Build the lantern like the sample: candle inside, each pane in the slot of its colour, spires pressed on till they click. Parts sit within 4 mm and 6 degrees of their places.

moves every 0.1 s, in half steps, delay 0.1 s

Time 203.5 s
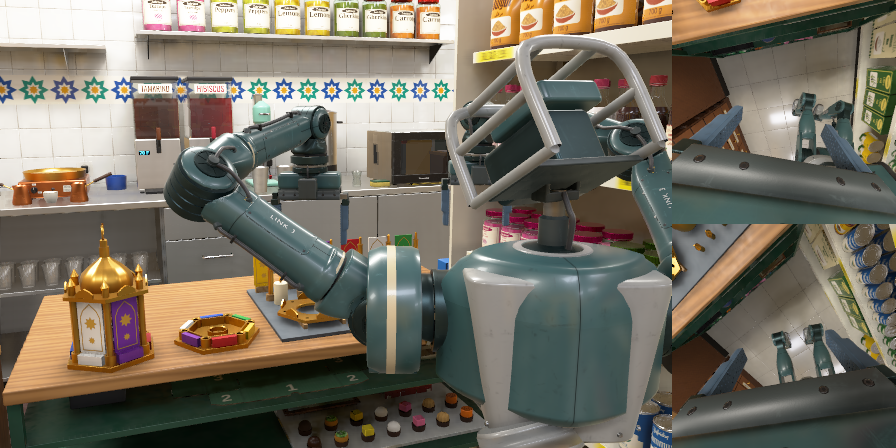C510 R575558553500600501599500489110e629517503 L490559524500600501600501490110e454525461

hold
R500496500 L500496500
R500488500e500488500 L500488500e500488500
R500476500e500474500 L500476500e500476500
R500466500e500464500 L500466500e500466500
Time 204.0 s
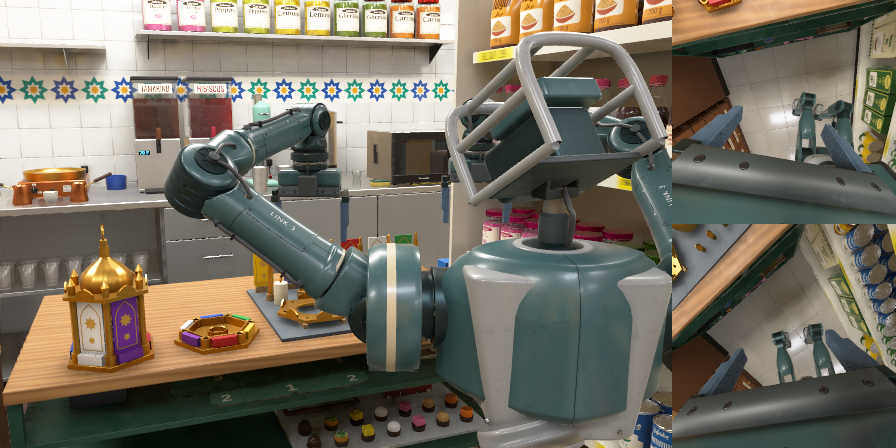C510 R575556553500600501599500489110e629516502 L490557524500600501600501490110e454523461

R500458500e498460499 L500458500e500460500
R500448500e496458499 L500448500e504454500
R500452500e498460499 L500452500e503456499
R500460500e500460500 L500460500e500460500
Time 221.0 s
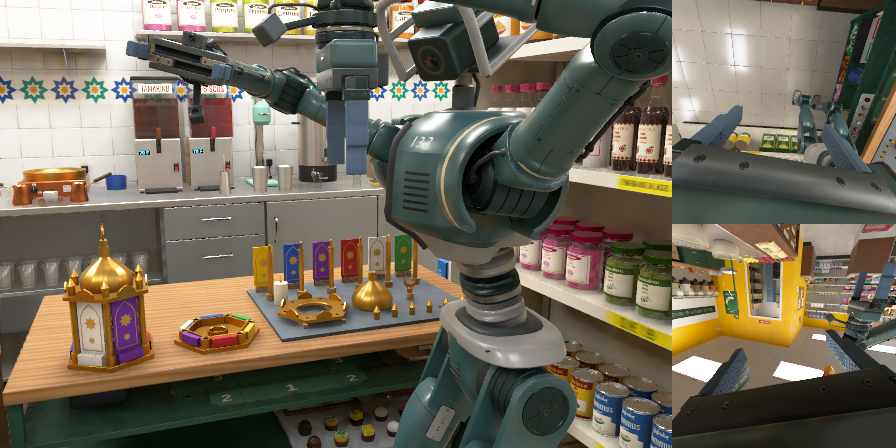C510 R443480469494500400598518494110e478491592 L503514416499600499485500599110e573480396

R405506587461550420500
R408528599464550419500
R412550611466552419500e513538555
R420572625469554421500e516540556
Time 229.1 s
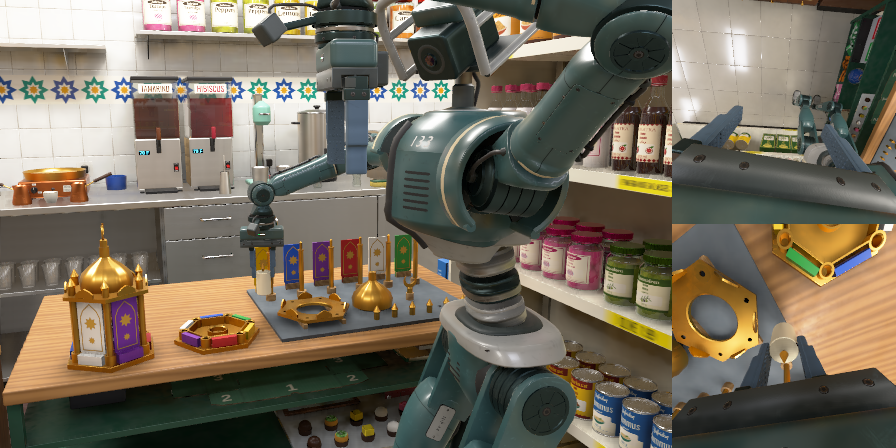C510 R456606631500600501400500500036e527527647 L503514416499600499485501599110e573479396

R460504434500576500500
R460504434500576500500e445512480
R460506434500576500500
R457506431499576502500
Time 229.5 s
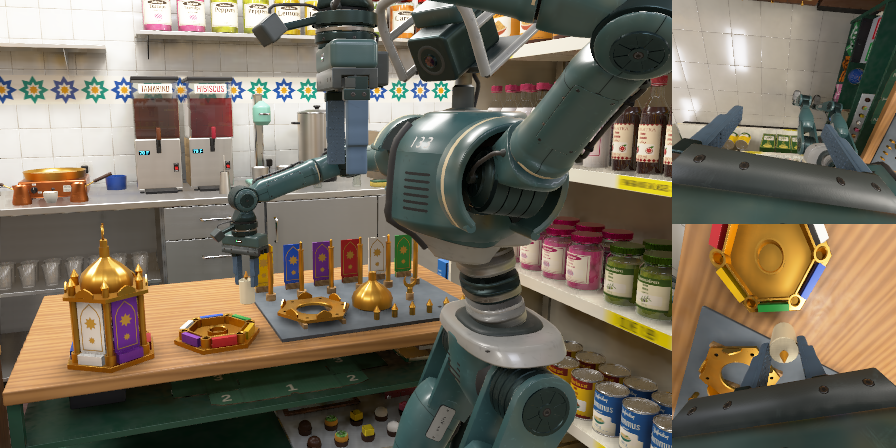C510 R447607616500600501416500555036e515531643 L503514416499600499485501599110e573480396

R458510427500574500500
R456510426500566500500
R457512431500556500500
R466512445500538500500
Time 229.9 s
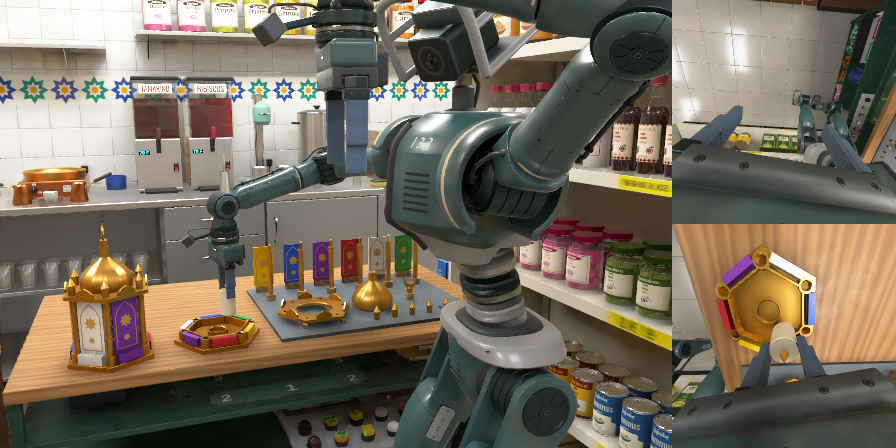C510 R437609600501600501456499590036e502535636 L503514416499600499485501599110e573480396

R478512463500522500500
R490508481
hold
hold
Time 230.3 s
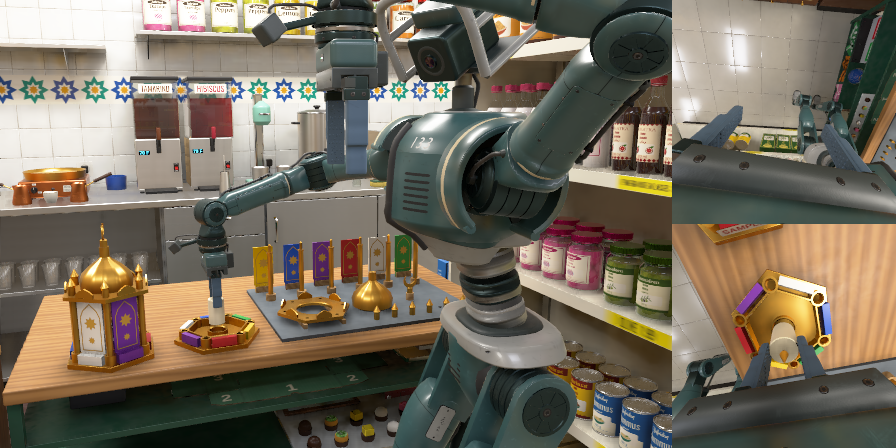C510 R433612592501600501469499595036e495538630 L503514416499600499485501599110e573480396

R499506502499500502500
R500514500
R502516501
R500514500
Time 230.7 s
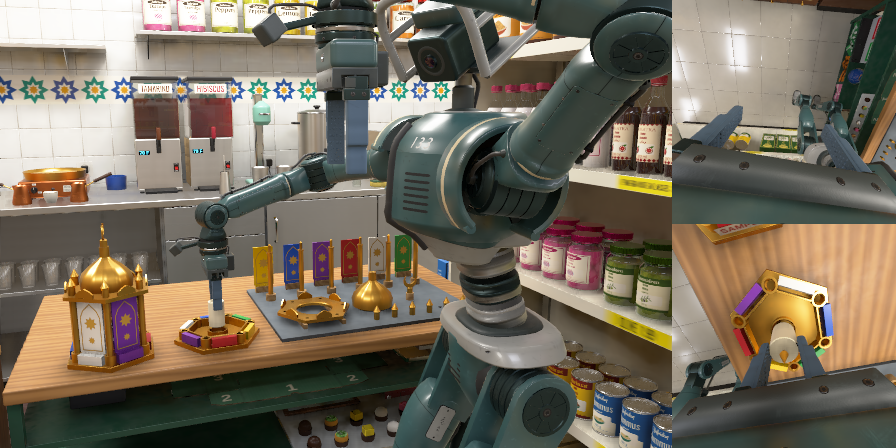C510 R433614593500600501469500595036e495539630 L503514416499600499485501599110e573480396

R500514500
R500514500
R500514500
R500514500
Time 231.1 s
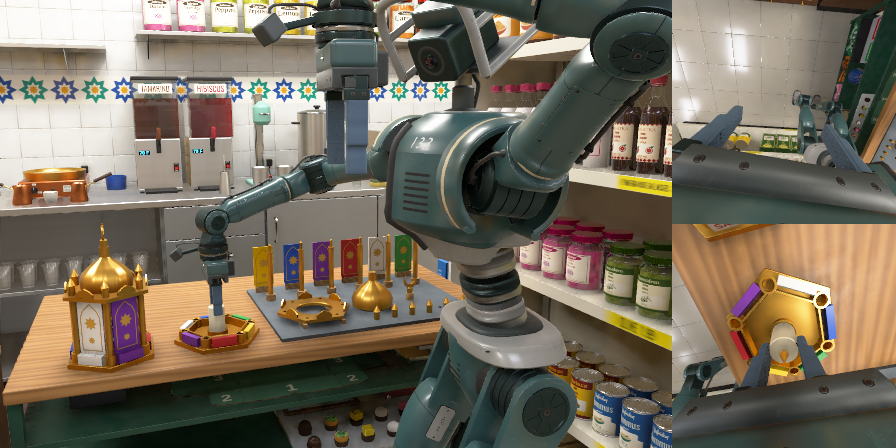C510 R433617593500600501469500595036e495540629 L503514416499600499485501599110e573480396

hold
R500508500
hold
hold
R500506500500500500518
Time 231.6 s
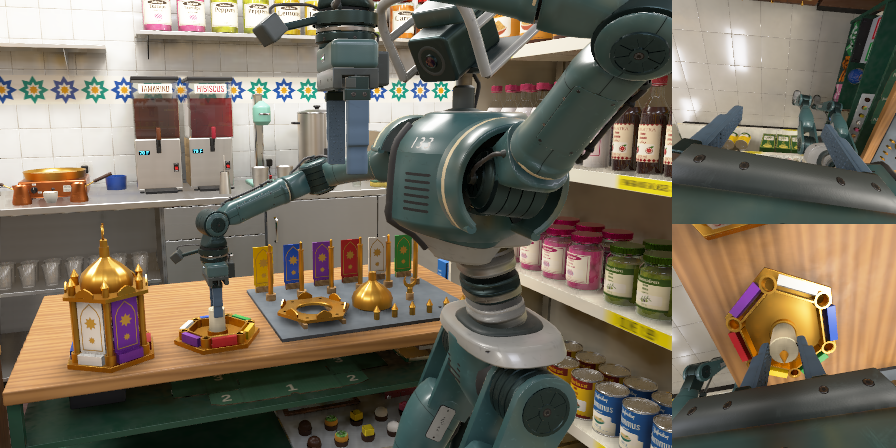C510 R433618593500600501469500595036e495540629 L503514416499600499485500599110e573480396

hold
R500504500
hold
hold
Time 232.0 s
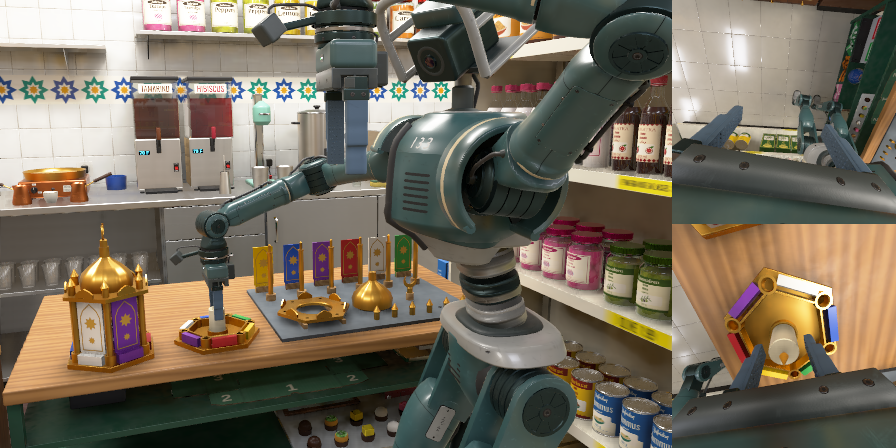C510 R433618593500600501469500595054e495541629 L503514416499600499485501599110e573480396

hold
hold
R500472500
R500444500
R501434507
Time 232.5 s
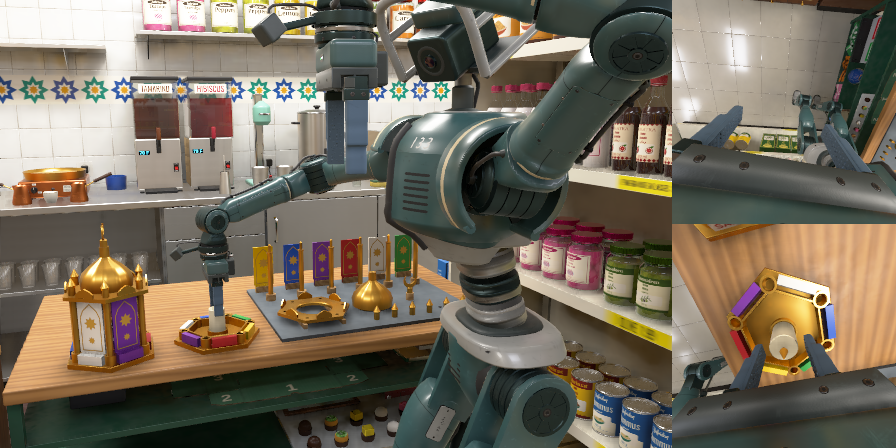C510 R433614593500600501469499595054e495540630 L503514416499600499485501599110e573480396

R503438519
R508448538
R514460557500500500472
R519470577e543474532
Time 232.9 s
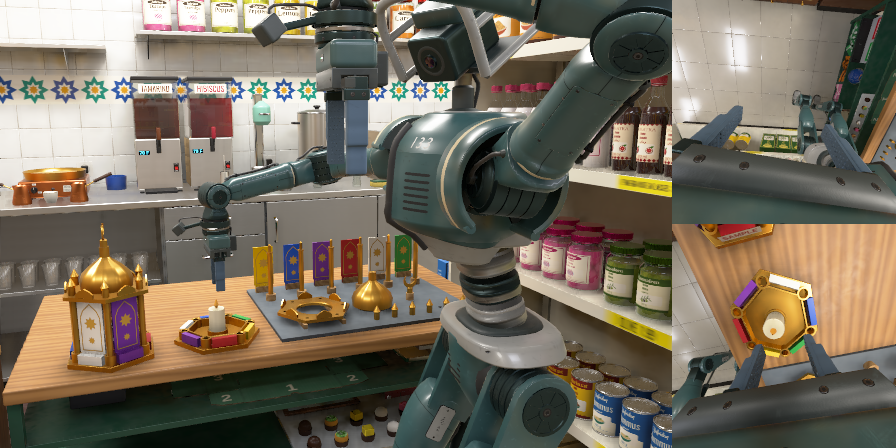C510 R435600601500600501469499595048e501534635 L503514416499600499485501599110e573480396

R520472590
R521472597
R523474598
R523476598
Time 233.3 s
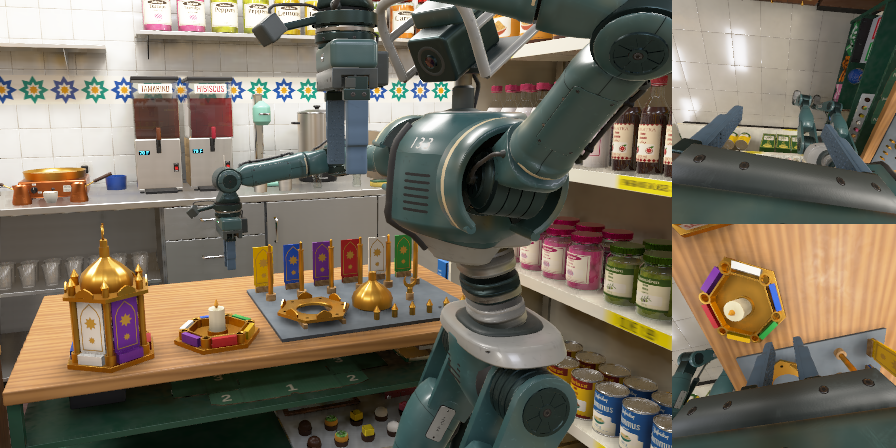C510 R439595619500600500469500595026e509530640 L503514416499600499485500599110e573480396

R523478600
R523480600
R523480598
R523484598
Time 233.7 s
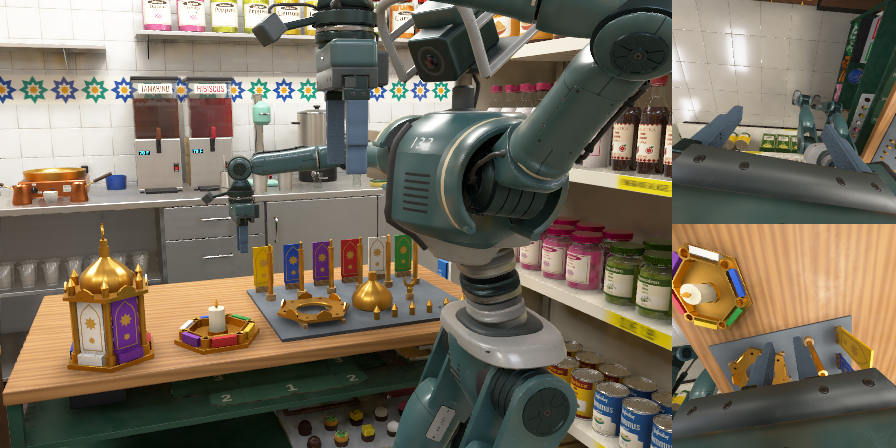C510 R444590641500600500469500595026e519528645 L503514416499600499485501599110e573480396

R523486600
R523490600
R522498595
R520508585
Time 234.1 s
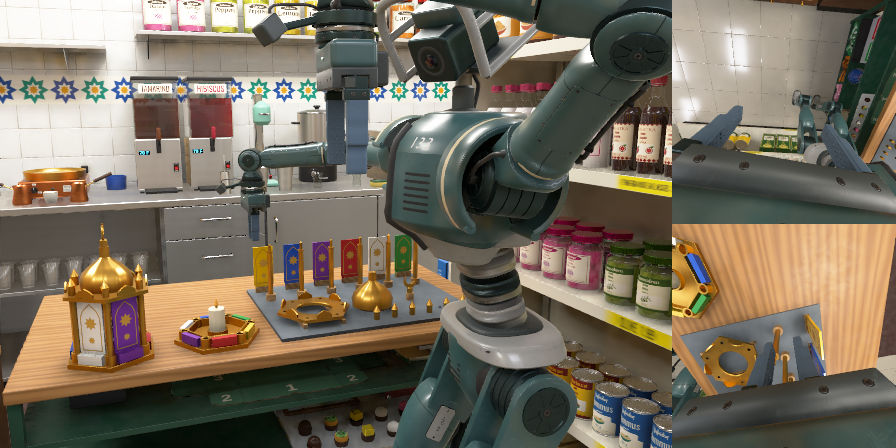C510 R450587663500600500469500595026e523527646 L503514416499600499485501599110e573480396

R517516569
R510524545
R505528526
R502520512
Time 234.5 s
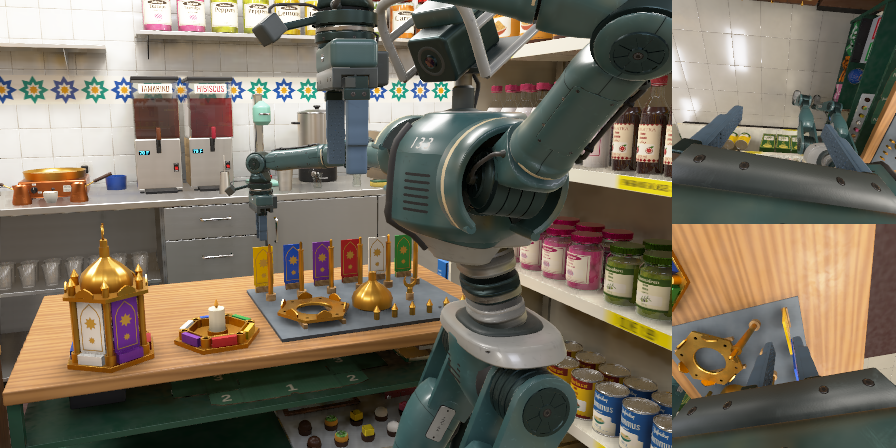C510 R453592676500600500469500595026e521528646 L503514416499600499485501599110e573480396

hold
hold
hold
R500512500499502502500
R500524500
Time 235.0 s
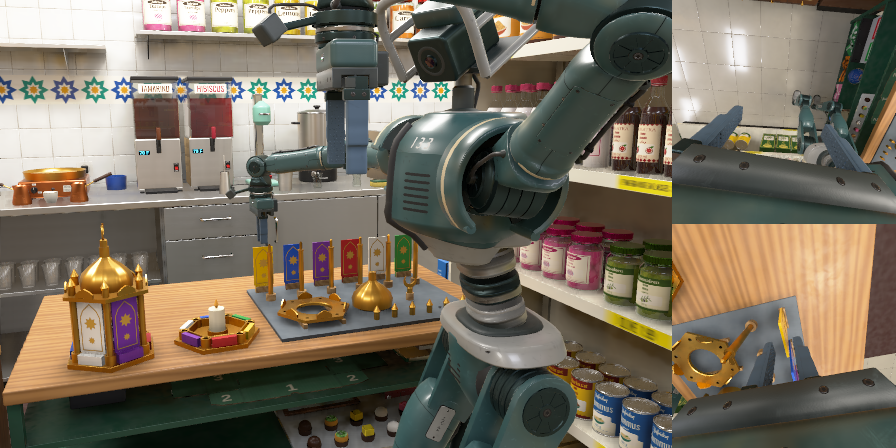C510 R453593677500600500469500595026e520529645 L503514416499600499485501599110e573480396

R502532501
R500534500
R498530499
R498524499
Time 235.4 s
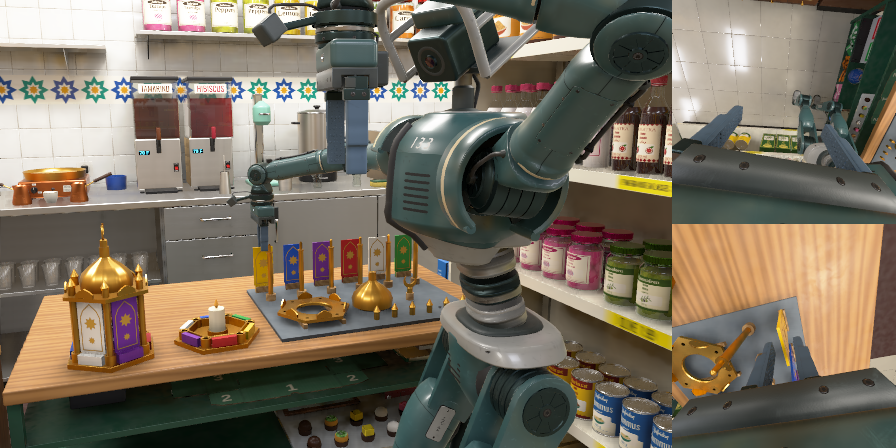C510 R453601677500600500470500595026e519530645 L503514416499600499485501599110e573480396

hold
R502502501
R500500500
R500500500498500499474
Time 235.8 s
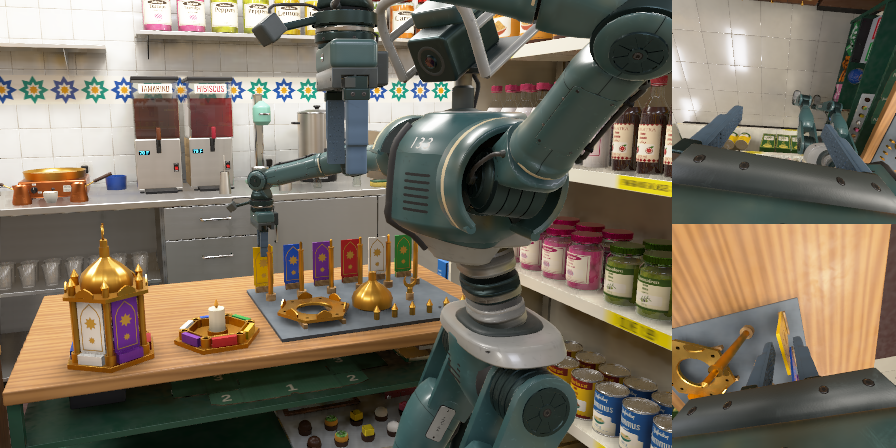C510 R453603677500600500470500595026e519531645 L503514416499600499485501599110e573480396

hold
R500500500500500500500
hold
hold
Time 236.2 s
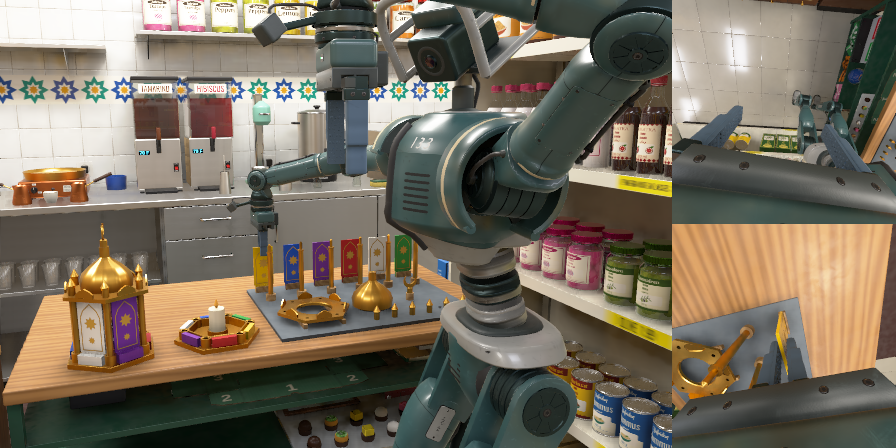C510 R453603677500600499470501595004e519531645 L503514416499600499485501599110e573480396

hold
hold
hold
R500472500
R499444497
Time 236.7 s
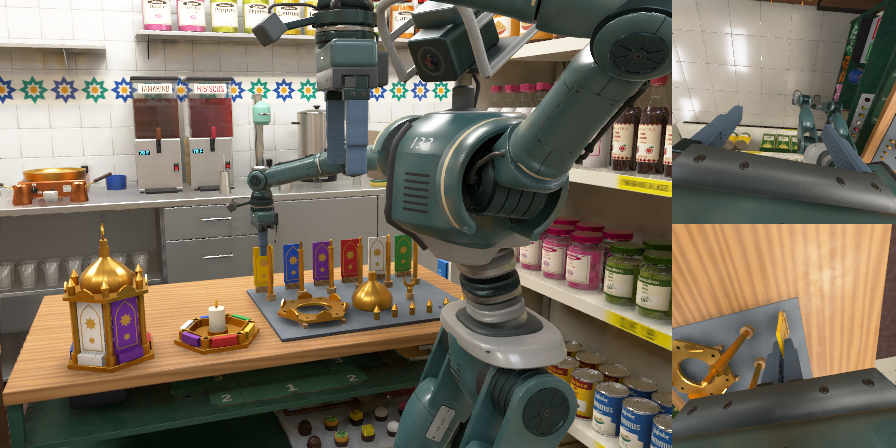C510 R453602677500600499470501595003e519531645 L503514416499600499485501599110e573480396

R497434492500498500500
R490442481e505484504
R483462463500492500500e503486503
R474480442500486500500
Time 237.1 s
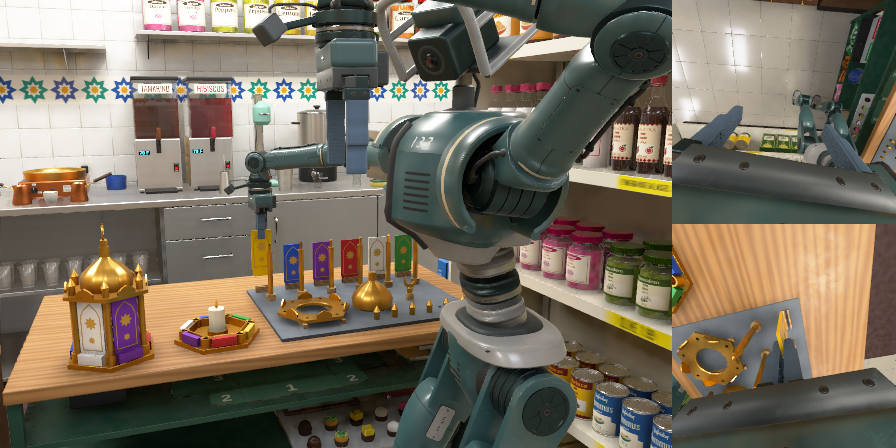C510 R451589674500600500468500595003e521528645 L503514416499600499485501599110e573479396

R469492421500478500500
R468496407500472500500
R473500405498466499500
R477502407498464499500
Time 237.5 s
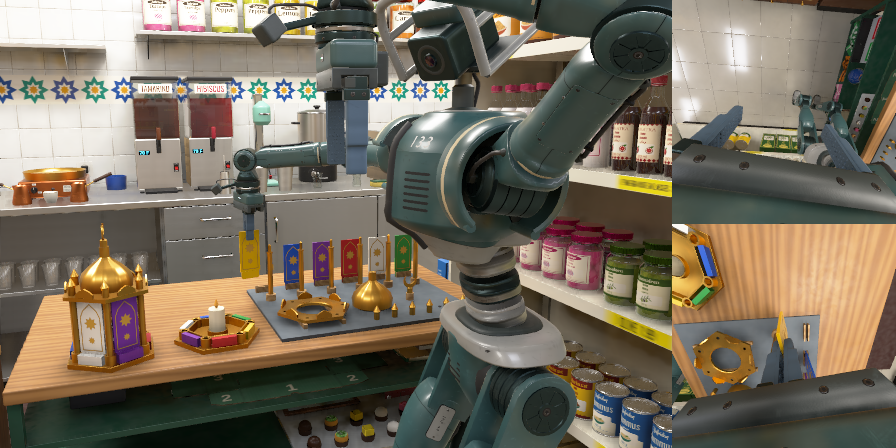C510 R445587656500600500451500587003e520527645 L503514416499600499485501599110e573479396

R484504412498464499500
R488504418500464500500
R493506420500464500500
R496506419498464499500
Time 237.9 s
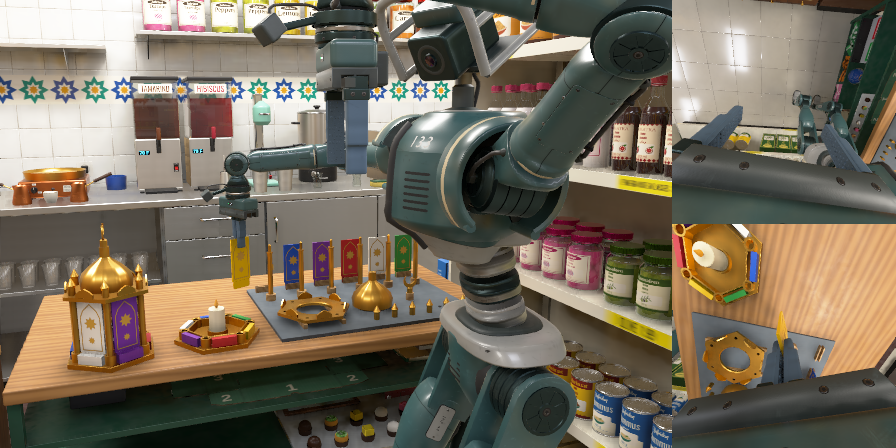C510 R442588637500600500429500570003e517528644 L503514416499600499485501599110e573479396

R500506418498462499500
R505506418500462500500e489500496
R509508413500464500500e485498494
R513506408498466499500e483498493
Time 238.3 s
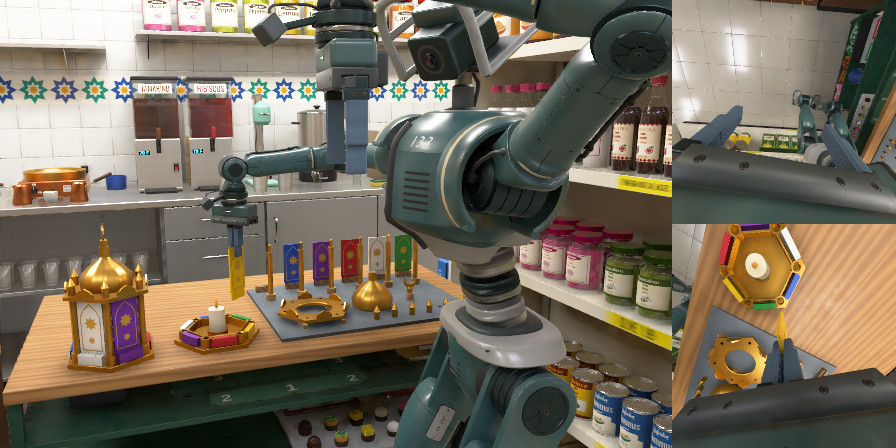C510 R442589618500600500412500547003e514529643 L503514416499600499485501599110e573479396

R521508405498466499500e482504491
R525508406500470500500
R525508417500478500500
R522506434498484499500
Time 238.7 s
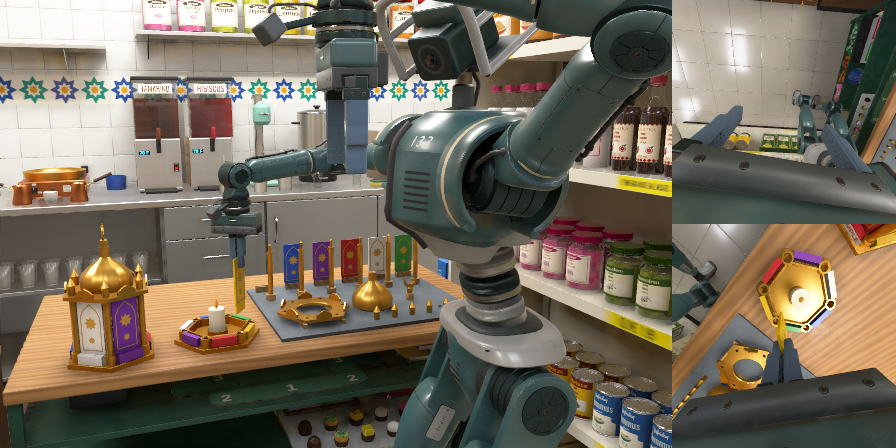C510 R447591598500600500403500524003e509529641 L503514416499600499485501599110e573479396

R515510458
R508514480498496499500
R504510491
hold
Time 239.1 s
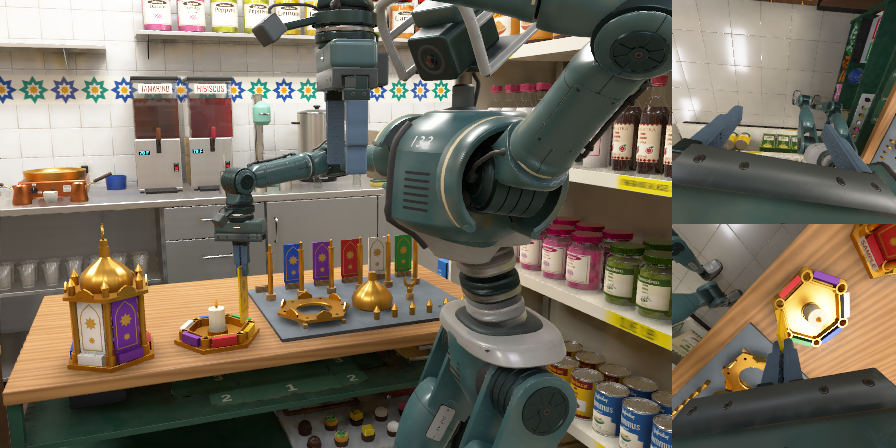C510 R450594590500600499402501518003e507531639 L503514416499600499485501599110e573479396

hold
hold
R501506503502500501500
R500514504
R501516503
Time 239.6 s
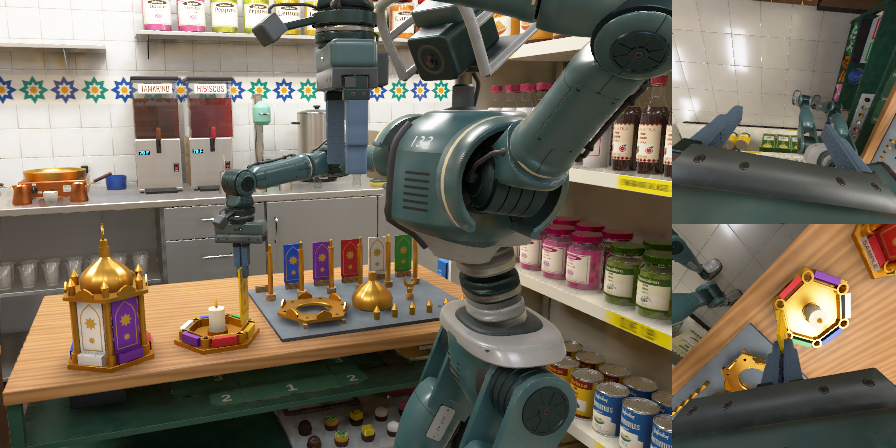C510 R450595590500600500402500518003e507531639 L503514416499600499485501599110e573479396

R499514502
R498514499
R500514500
R500516500
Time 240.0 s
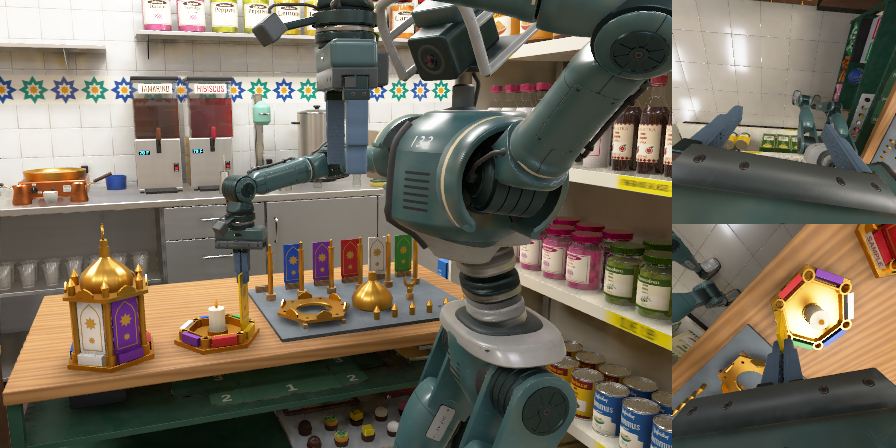C510 R450598590500600500402500518003e506532639 L503514416499600499485501599110e573479396

R500516500
R500516500499500502500
R500514500
R500508500
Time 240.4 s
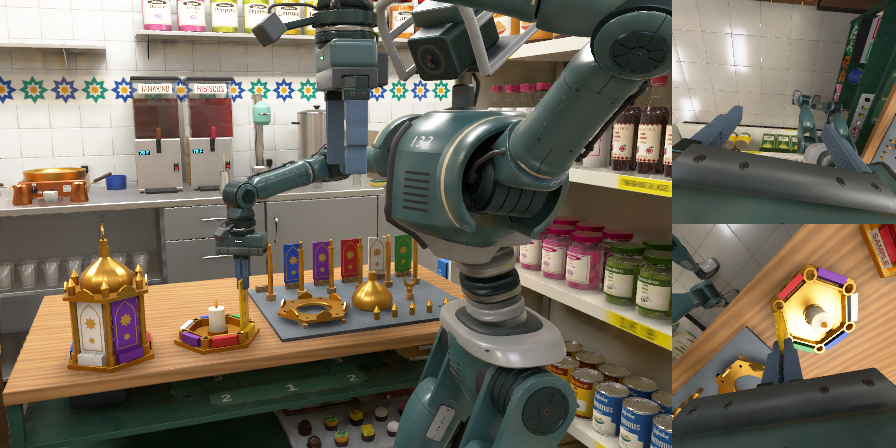C510 R450602590500600500402500518003e506533639 L503514416499600499485501599110e573479396

R500502500
hold
hold
R500502500500500500517
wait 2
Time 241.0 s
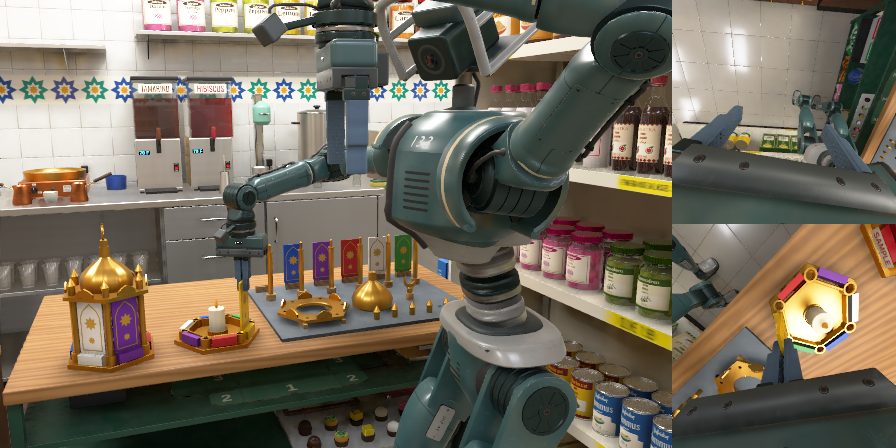C510 R450602590499600499402500518007e506533639 L503514416499600499485501599110e573479396

hold
hold
hold
hold
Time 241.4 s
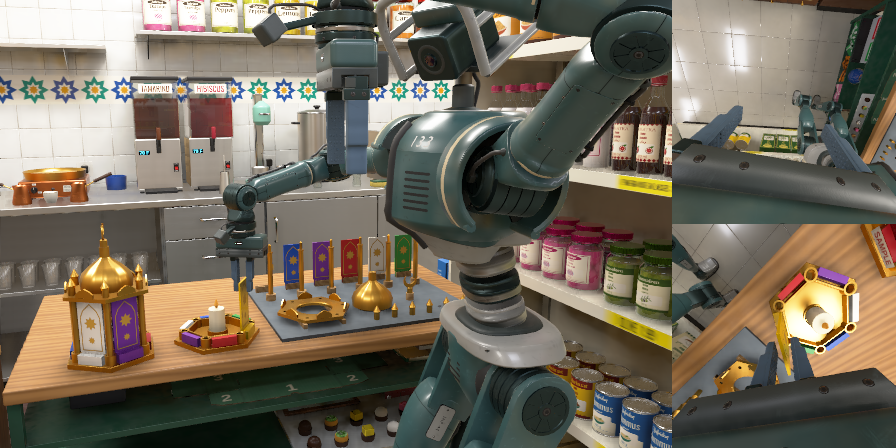C510 R450603590500600500402500518020e506533638 L503514416499600499485501599110e573479396

hold
hold
hold
hold
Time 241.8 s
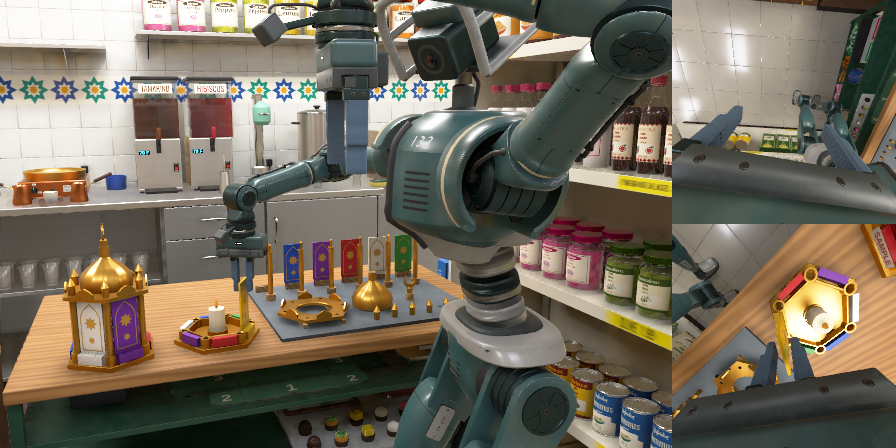C510 R450602590500600500402500518020e506533638 L503514416499600499485501599110e573479396

hold
hold
R500472500
R501444503
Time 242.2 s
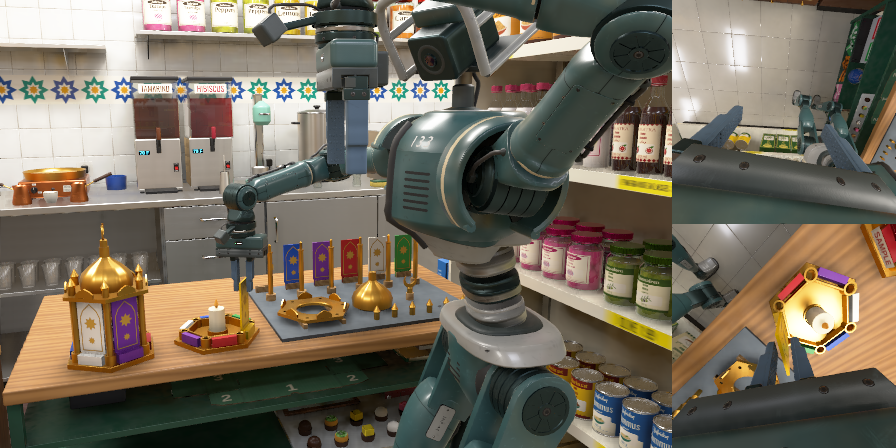C510 R450602590500600500402500518020e506533638 L503514416499600499485501599110e573479396

R503434510500502500500
R506442517500504500506
R510458539500508500500
R514476562501512498500
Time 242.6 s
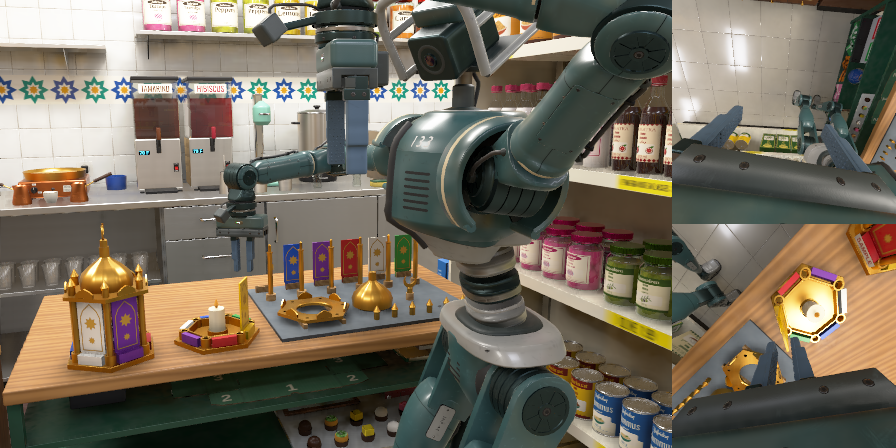C510 R451590592499600500402499520022e509530640 L503514416499600499485501599110e573479396

R519486581501520498500
R525490594500526500500
R527494599502532501500
R525498598502534501500
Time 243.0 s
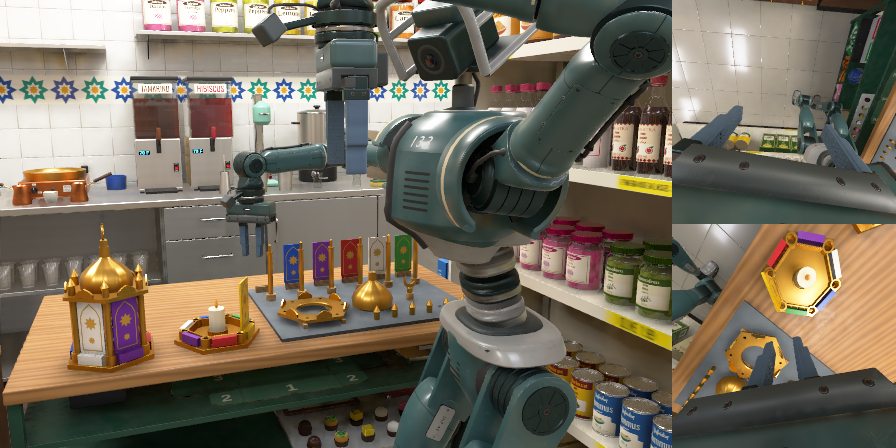C510 R455585609500600500406500534026e521527646 L503514416499600499485501599110e573479396

R525500594500536500500
R524500591500536500500
R523500589500536500500
R521500586501536498500e532496506
